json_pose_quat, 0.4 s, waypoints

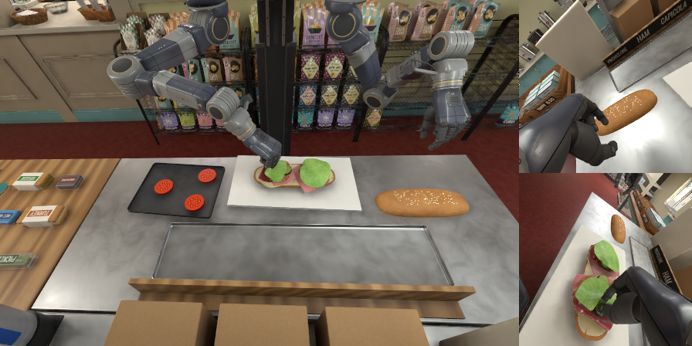R 413 -20 73, -1 0 -100, 27 96 0, 0, tips 15 43 125, 16 58 125, 7 45 63, -10 43 56, -22 42 51. L 403 426 156, 0 -1 -100, -100 -9 0, 18, tips 15 -24 124, 15 -69 125, 6 -43 74, -10 -40 66, -21 -39 60. Base. Camera 941 6 617, -67 -7 -74, -5 100 -5
{"right": {"position": [0.413, -0.020, 0.073], "rotation": [0.004, -0.137, -0.991, 0.001], "gripper": 0.000, "thumb": [0.015, 0.043, 0.125], "index": [0.016, 0.058, 0.125], "middle": [0.007, 0.045, 0.063], "ring": [-0.010, 0.043, 0.056], "little": [-0.022, 0.042, 0.051]}, "left": {"position": [0.403, 0.426, 0.156], "rotation": [0.002, 0.737, -0.676, 0.001], "gripper": 0.018, "thumb": [0.015, -0.024, 0.124], "index": [0.015, -0.069, 0.125], "middle": [0.006, -0.043, 0.074], "ring": [-0.010, -0.040, 0.066], "little": [-0.021, -0.039, 0.060]}, "base": [0.000, 0.000, 0.000]}

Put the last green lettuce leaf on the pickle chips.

{"right": {"position": [0.411, -0.027, 0.073], "gripper": 0.017, "thumb": [0.015, 0.024, 0.124], "index": [0.015, 0.070, 0.125], "middle": [0.007, 0.043, 0.074], "ring": [-0.010, 0.041, 0.062], "little": [-0.021, 0.040, 0.056]}, "left": {"position": [0.403, 0.425, 0.156], "gripper": 0.017, "index": [0.015, -0.070, 0.125], "ring": [-0.010, -0.040, 0.065]}}
